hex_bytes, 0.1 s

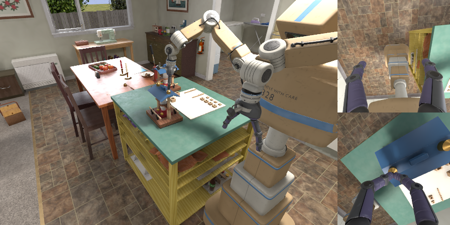R -8 491 1087, -10 99 -1, 0 1 100, 0, tips 0 -8 146, 0 5 147. L 251 423 511, 0 100 0, -53 0 85, 126, tips 0 75 146, 0 -74 147. Base. Camera 768, -1 53 85, 100 2 0

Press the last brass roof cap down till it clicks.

7FD7FA822800800800FFF800800800800800800800800800800800800000800800800800800800800800800
